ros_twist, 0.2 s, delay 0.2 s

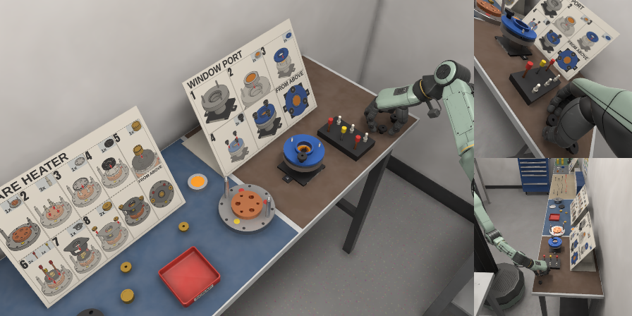R 679 -201 905, 0 0 -100, 85 53 0, 33, tips 19 29 149, 30 80 150, 9 83 150, -13 50 71. Camera 90 686 1899, 55 -34 -76, -53 -85 0

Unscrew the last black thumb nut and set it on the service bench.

twist: {linear: {x: 0.000, y: 0.000, z: 0.008}, angular: {x: 0.00, y: 0.00, z: 0.00}}
gripper: {position: 0.037}
thumb: {thumb_x: 0.000, thumb_y: 0.000, thumb_z: 0.000}
index: {index_x: 0.000, index_y: 0.000, index_z: 0.000}
middle: {middle_x: 0.000, middle_y: 0.000, middle_z: 0.000}
ring: {ring_x: 0.000, ring_y: 0.000, ring_z: 0.006}
